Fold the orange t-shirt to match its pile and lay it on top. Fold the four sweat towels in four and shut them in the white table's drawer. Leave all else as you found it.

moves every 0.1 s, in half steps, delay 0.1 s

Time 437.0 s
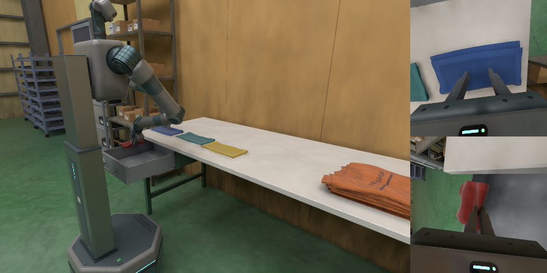C517 R362653688463576554557564448009e454577606 L418634738500600499430500572058e339535736

hold
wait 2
R507512493499502496500
R514526486
R522542477497502494500
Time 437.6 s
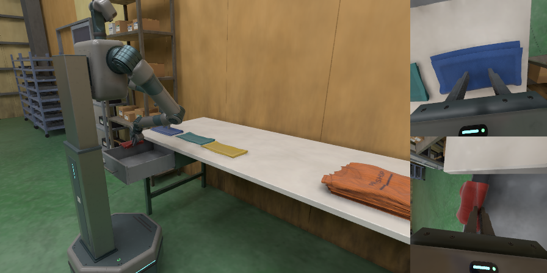C517 R362653688464576554557564448009e454578606 L418634738500600499430500572058e339535736

R525548471497502494500e492538451
R528552469499502496500e476566413
R529552467501502496500e459584379
R531550466e447584368
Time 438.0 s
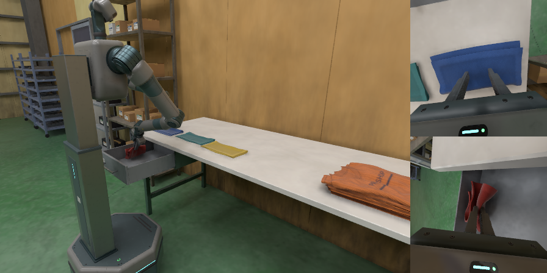C517 R366661684466578553558561447009e452583599 L418634738500600499430500572058e339535736

R533550463503502497500e445572376
R538548461e465548401
R539544460e489524431
R535534464e506508456
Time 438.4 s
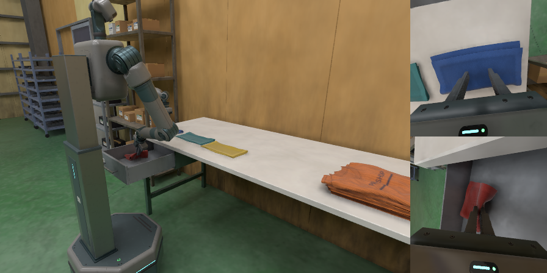C517 R371670678467578553559561447009e444596578 L418634738500600499430500572058e339535736

R528526471e512500473 L501498499
R517516480e511498486
hold
hold
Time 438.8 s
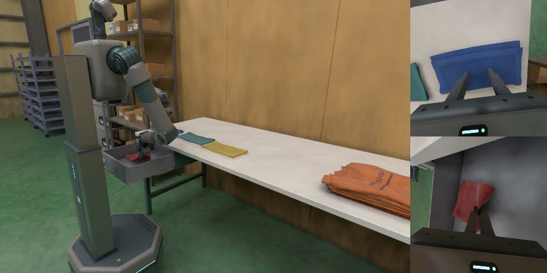C517 R376675674468578554559561447009e446597571 L418634738500600499430500572058e339535736

hold
R501498499
hold
R501498499500500500521
hold
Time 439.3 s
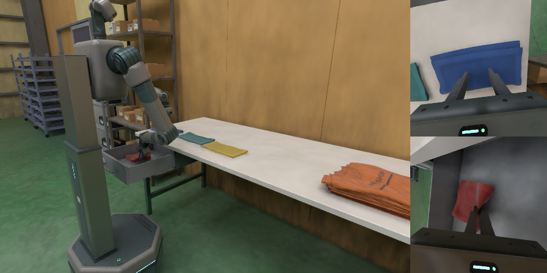C517 R377675673468578554559561447009e446597571 L418634738500600499430500572058e339535736

hold
hold
hold
hold
R505476483
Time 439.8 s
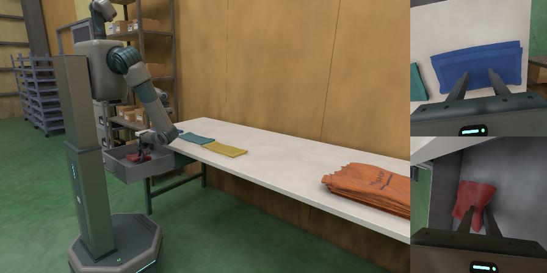C517 R377675673468578554559561447030e446597571 L418634738500600499430500572058e339535736

R514454466500500497504e521498464
R526430450497500497500e536494451
R533418443494500494503e547488454
R539410440490500493500e555480470
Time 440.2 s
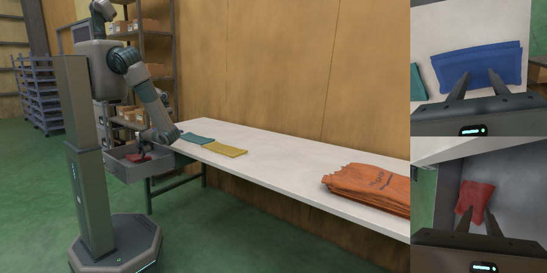C517 R379667668469579553559560446036e449597566 L418634738500600499430501572058e339535736

R539406440486500489504e555474484
R540406441481500488500e552472498
R543406439480500486503e550470509
R553414437479500485500e554468511
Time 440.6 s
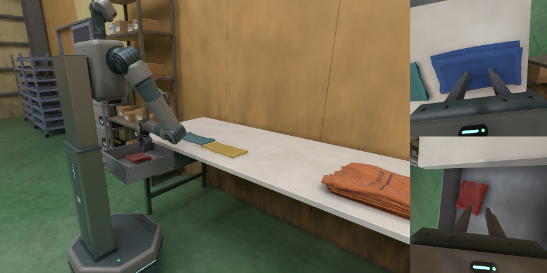C517 R387650657475586545563550441043e460592562 L418634738500600499430500572058e339535736

R560420433477500486503e555464509
R568428433477500486500e560460508
R575432434479500488503e562456505
R583438435479500488500e564452501
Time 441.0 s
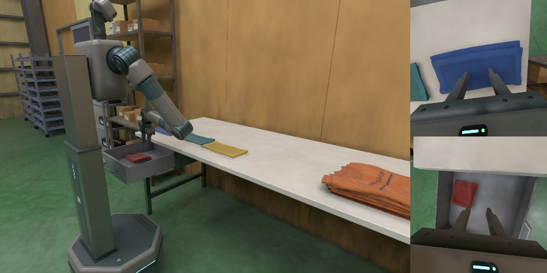C517 R396638647481591536566539436049e466588562 L418634738500600499430500572058e339535736

R587442437479500488503e564450495
R592448437479500488500e565446488
R594454438480500489500e566442481
R600462438481500490500
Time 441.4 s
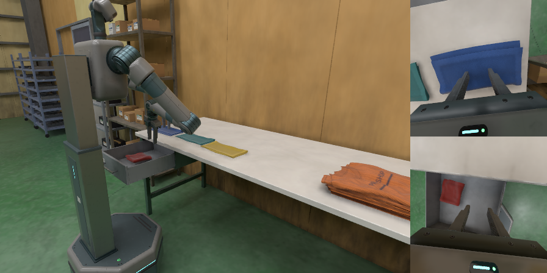C517 R411629636488596525568526432052e477580561 L418634738500600499430500572058e339535736

R602470441483500492500
R605480443487500493500
R607488448489500494503
R610492453490502496500
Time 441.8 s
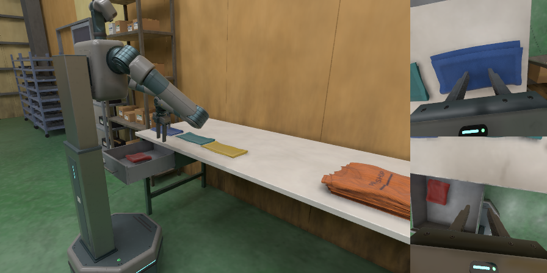C517 R429624627492598516569517430052e488570554 L418634738500600499430500572058e339535736

R613494459490502496500e547434437
R614494466491502497500e543432441
R613494470491500497500
R614494474494500497500
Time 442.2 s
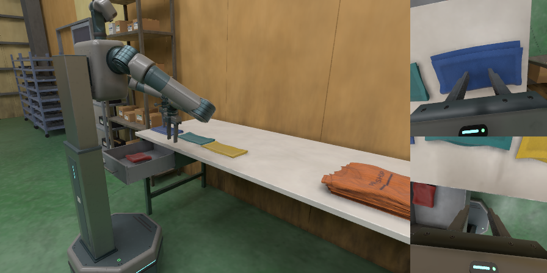C517 R448623620494599511569512429055e496559542 L418634738500600499430500572058e339535736

R614496477494500497503
R616496481494502497500
R614496486494502497500
R616496490494502497500
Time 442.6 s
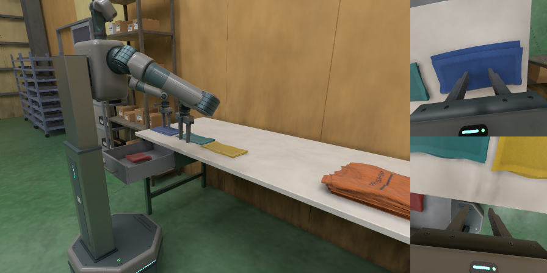C517 R468623617495600507569508428058e500549533 L418634738500600500430500572058e339535736

R616496490
R616496493497500497500
R616496496496500496500
R615498500e513474510
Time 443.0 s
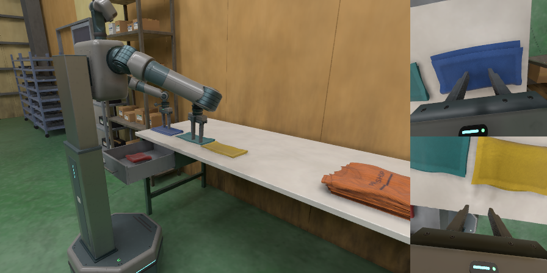C517 R490623615496600504569505428058e503542529 L419634738500600500430500572058e339535736

R616502504496502496500
R615512508
R610524513497500494500
R605536516
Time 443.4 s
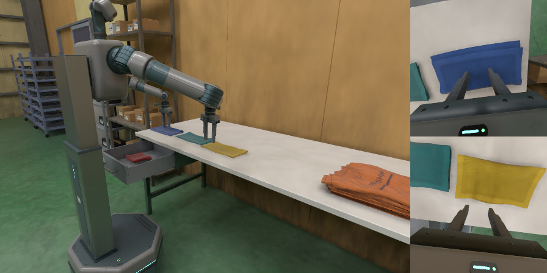C517 R508624616497600502568503427058e504539531 L419634738500600500430500572058e339535736

R599544518497500494500
R588544519
R570536517499500496500
R543522511
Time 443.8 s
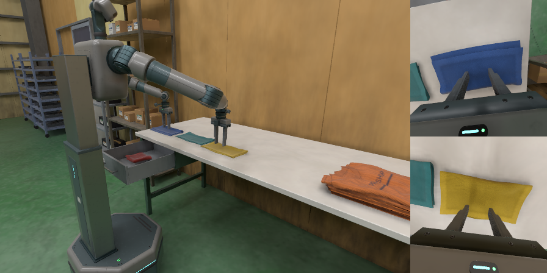C517 R525631619499600500568501427058e505541538 L419634738500600500430500572058e339535736

hold
hold
hold
hold
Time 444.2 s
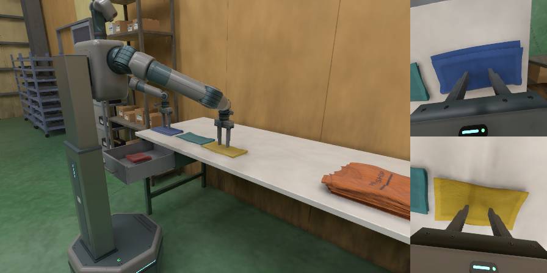C517 R529633620500600500569500427058e504543541 L418634738500600500430500572058e339535736

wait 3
R497498500
hold
hold
R501502501 L493500502
R504506499 L489500506
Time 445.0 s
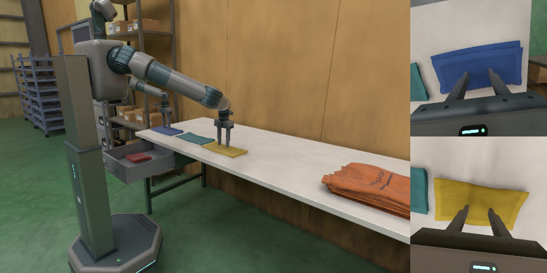C517 R529634620500600500569500427058e504543541 L418634738500600500430500572058e339535736

hold
R501502499
hold
hold
hold
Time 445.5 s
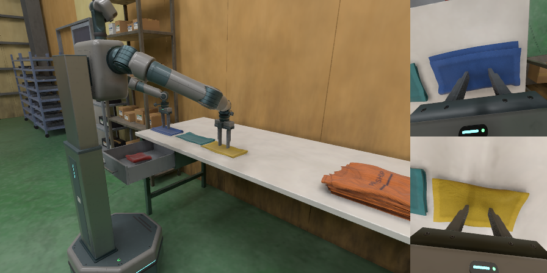C517 R529635620500600500569500427058e504543542 L417634739500600499430500572058e338535736

R499504499 L497506500
R499518499 L499520499
R499530499 L499530499
R499532499 L499532499
R497524500 L499526499
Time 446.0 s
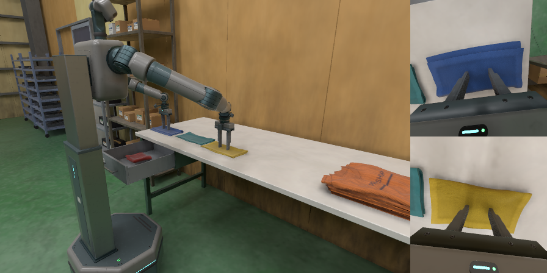C517 R529638620500600500569500427058e504544543 L417638739500600499430500572058e339536736

R497516500500500500497 L499516499
L499510499
R497508500 L499508499501500501500
L499506499
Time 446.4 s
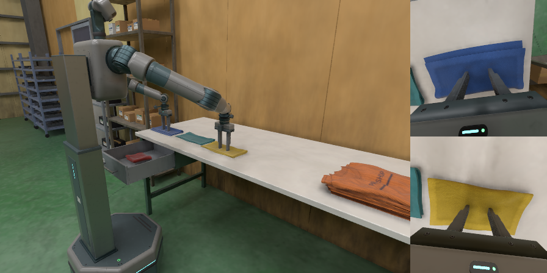C517 R529639620500600500569500427056e503545544 L417639739500600500430500572058e340538735

hold
R497506497
hold
R499504499500500500494 L499504499500500500492
hold
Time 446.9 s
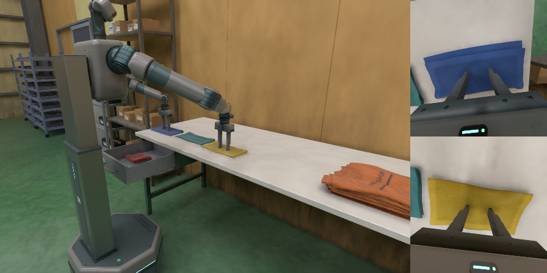C517 R529639620500600500569500427056e503545544 L417639739500600500430500572058e340538735

hold
R496504499
R496504499500500500494 L497504497500500500494
hold
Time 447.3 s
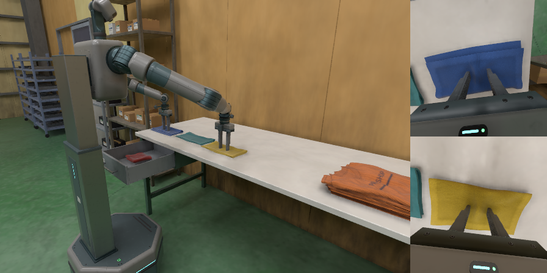C517 R530639620500600500569500427050e503545544 L417639739500600500430500572050e340538735

hold
hold
R496504499500500500493 L497506497500500500494
hold
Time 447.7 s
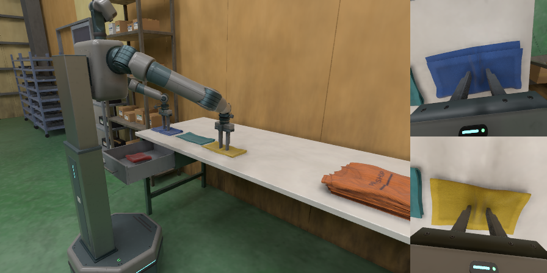C517 R529639620500600500569500427038e503545543 L417639739500600500430500572039e340538735

hold
hold
R497506497499500501494 L497504497500500500493
hold
hold
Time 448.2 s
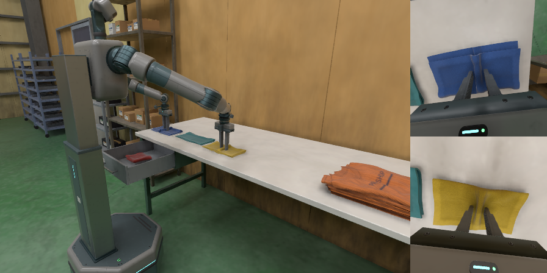C517 R529639620500600500569500427032e503545543 L417639739500600501430500571032e339538735

R497504497500500500500 L496506499
R497504497500500500494 L496506499499500501494
hold
hold
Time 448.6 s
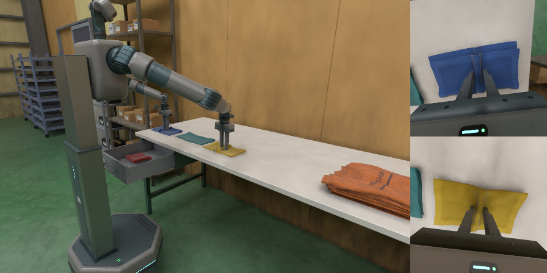C517 R530639620500600500569500427027e503545543 L417639739500600500430500571027e339538735

R496506499 L497504497500500500500
R496506499500500500493 L497504497500500500493
L497506497
hold
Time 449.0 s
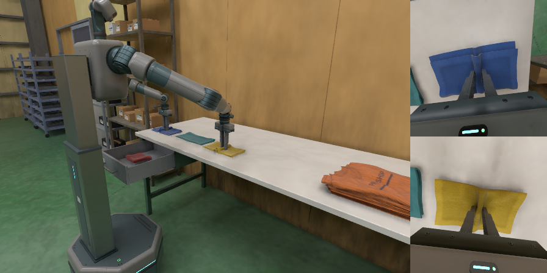C517 R529639620500600500569500427021e503545543 L417639739500600500430500571021e339538735

hold
R497504497499500501493 L497504497500500500493
hold
R496506499
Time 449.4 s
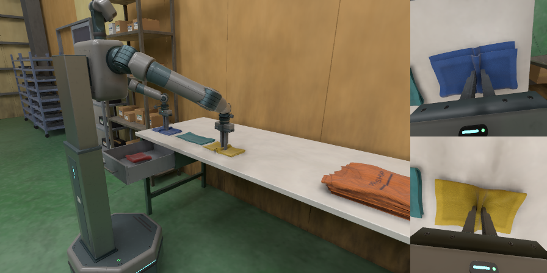C517 R530639620500600500569500427015e503545543 L417639739500600500430500571016e339538735

R496506499500500500500 L499506499
R496506499500500500493 L499506499500500500493
hold
L499504496
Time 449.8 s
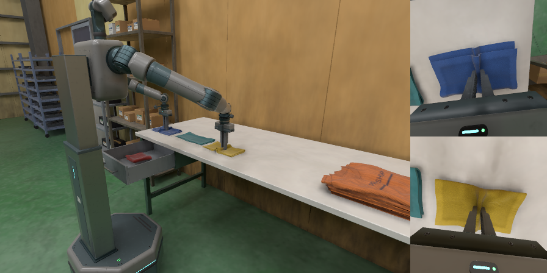C517 R529639620500600500569500427012e503545543 L417639739500600501430500571012e339538735

hold
R497504497500500500494 L499506496500500500494
hold
R497506497500500500494 L499504496500500500495
R497506497500500500494 L499504496500500500495
R496506499499500501495 L499504496499500501495
hold
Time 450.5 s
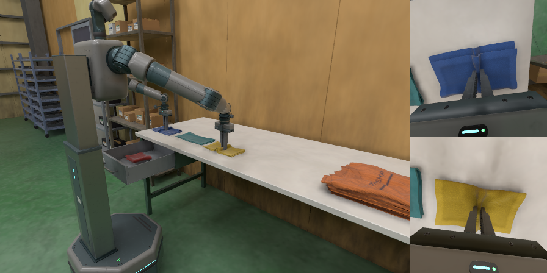C517 R529639620500600500569500427011e503545543 L417639739500600501430499571011e339538735

hold
R497506497500500500500 L500504497499500499500
hold
hold
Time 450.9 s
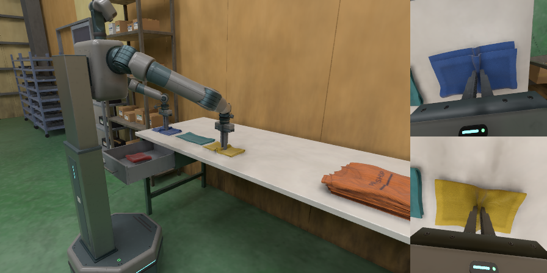C517 R529639620500600500568500427011e503545544 L417639739499600500430499571011e340538735

hold
hold
R497500497 L499500496
R497488497e499488507 L499488496e506488497
R497470497e499468507 L499468496e506468497
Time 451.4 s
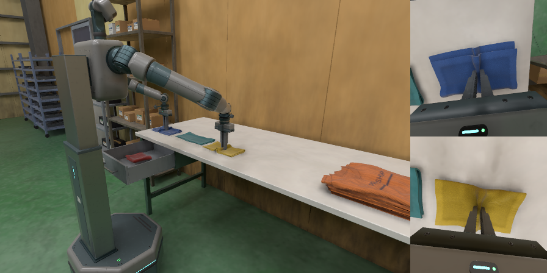C517 R529639620500600500568500427011e503545543 L417639739500600500430500571010e339538735

R497448500e499450507 L500448497e506450497
R497434500e500442506 L497434497e506442500
R496428499e501442504 L497430497e504440501
R497436497e500444506 L497436500e506444500
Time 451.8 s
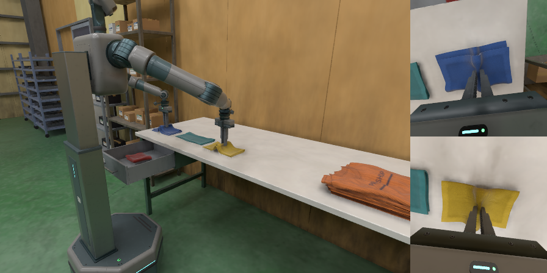C517 R529631620500600500568500427010e503538543 L417630739500600500430500571010e339530735

R499448499e499450510 L497450500e508450497
R500468500e497462511 L499468499e511466494
hold
hold
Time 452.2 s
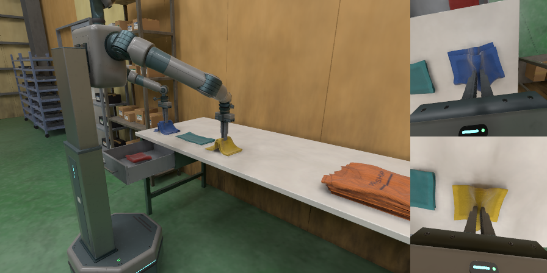C517 R530623620500600500568500427010e503529543 L417623739500600500430500571010e339521735

hold
R496496499
L497496500
hold
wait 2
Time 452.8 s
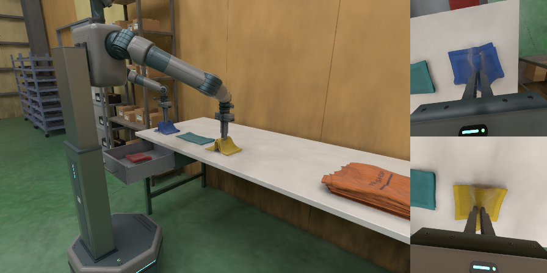C517 R529622620500600500568500427010e503528543 L417622739500600500430500571010e339521735

R499472499 L499474499
R497446497 L497446497
R493416493 L494418494
R483406489 L486406492
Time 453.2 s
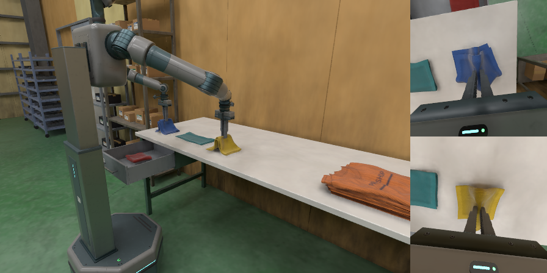C517 R529618620500600500569500427010e504527542 L417617739500600500430500571010e338519736

R460412484500498500500 L467414491
R435430478 L445432491
R412452476499496501500 L425454491e434468514
R401468476 L418470490
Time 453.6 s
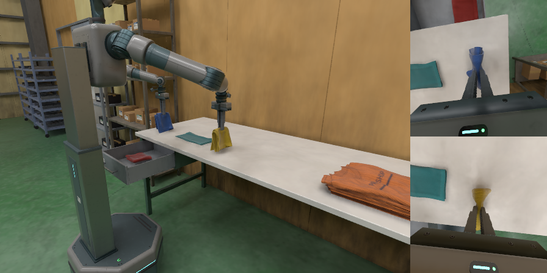C517 R522604618501600500569500428010e506520536 L412604738500600500430500571010e331512739

R395484476 L418482487
R394492477 L425492485
R394498475499500499500 L432496484
R395500470 L436498482
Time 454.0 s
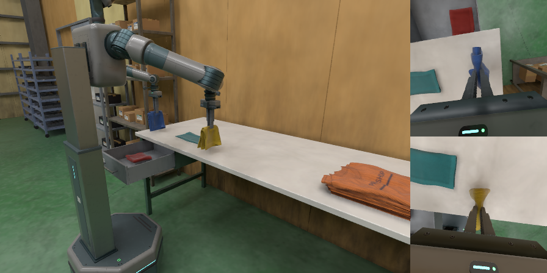C517 R503601613501600500570499428010e504521529 L397601735500600500430500571010e316508740

R396502469497500497500 L440498481
R396502469496500496500 L442500480
R395502470496498496500 L445500480
R395504470496498496500 L445500480
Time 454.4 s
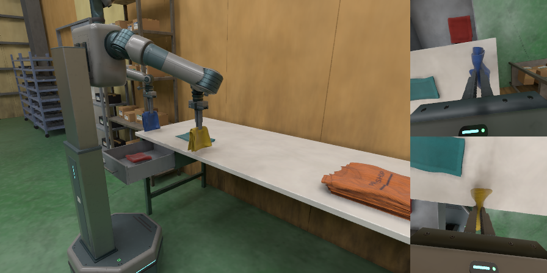C517 R487601609503600498570497428010e503523527 L388601733500600500430500571010e308507739

R395504473496500493500e492530523 L445500480
R395506476496500493500 L443500475
R395506482494500492500 L440500475e455488492
R397508489493500493500 L435500473e450484491
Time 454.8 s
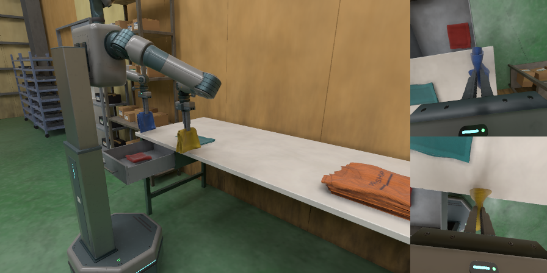C517 R470603605507600496570492429010e501528530 L379601729500600500430500571010e300506738

R397510503493500490500 L429500470
R398514516493500490500e475562604 L423500467
R404524530493500490500e476548625 L423502464
R411534537493500490500e479530636 L427504466
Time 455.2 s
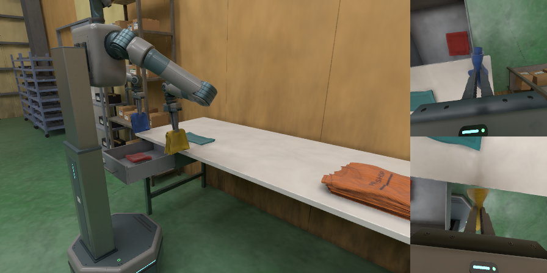C517 R452605605512599492569486429010e497539542 L367602724500600500430500571010e290504736

R420546542493500490500e476520642 L433506466
R426554542493500490500e472512640 L437504467
R431562542493500490500e468506636 L436506466
R438568538493500490500e462502631 L433506466
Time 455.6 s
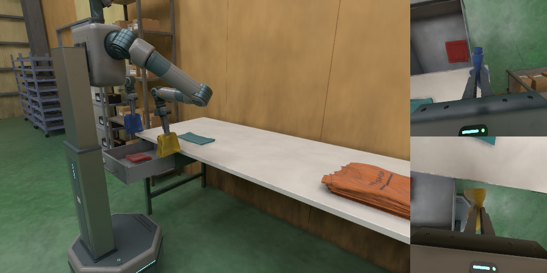C517 R438613613519597488568478430010e493544566 L355603719500600500430500571010e280501732

R454580530491500489500e459500619 L432510461
R466588523493500487500e453510597 L430514460
R475592520491500486500e444526571 L440516464
R475590523491500486500e434542556 L454514470
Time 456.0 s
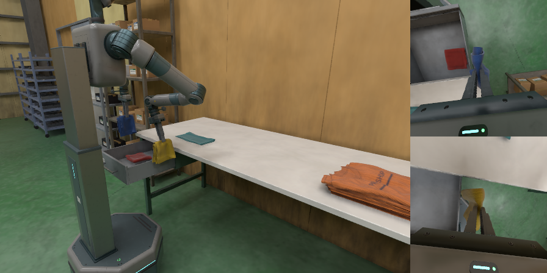C517 R431627619526595483566470431010e486544587 L344605713500600500430500571010e271499728

R462576536491500489500e424544558 L474508481
R450558552496498490500
R437548562497498492500
R436548563498500493500 L499498499
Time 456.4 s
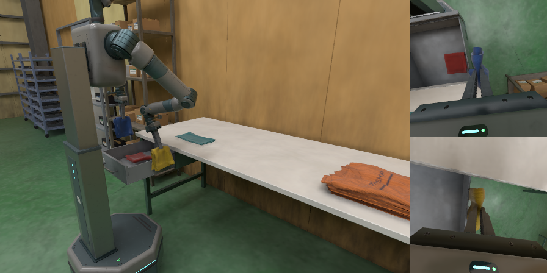C517 R423641627533592478563461433010e470553600 L339607710500600500430500571010e267498726

R436554560497500494500
R440560559499500496500
R444568555503498497500
R448576550509498503500
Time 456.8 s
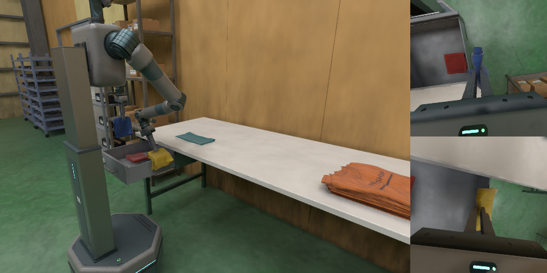C517 R413650636536590475562458434010e457557607 L339607710500600500430500571010e267498726

R451582547513498507500
R451586547514498508500
R448582550514498508500
R448576550513498507500
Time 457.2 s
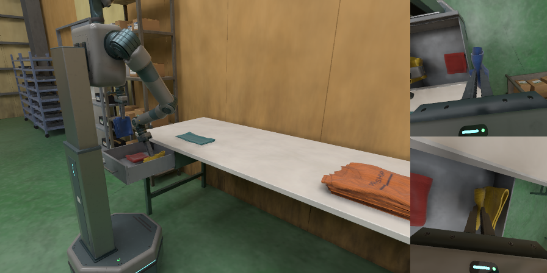C517 R404666646533593482564464432010e440564611 L339607710500600500430500571010e267498726

R451560547
R457546542507498504500
R472524529
hold
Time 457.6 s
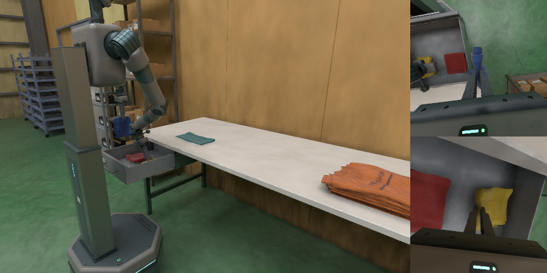C517 R397674653531594485565468431010e430566613 L339607710500600500430500571010e267498726

hold
R500500497501500501500
hold
hold
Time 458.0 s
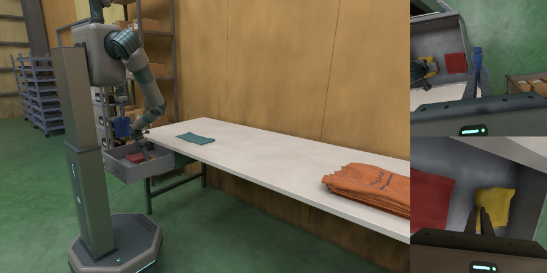C517 R396675654530594486565469431010e427566613 L339607710500600500430500571010e267498726

hold
hold
hold
hold
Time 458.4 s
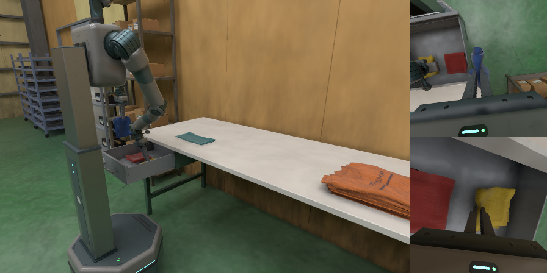C517 R396675654530594486565469431010e427566613 L339607710500600500430500571010e267498726

hold
hold
hold
hold
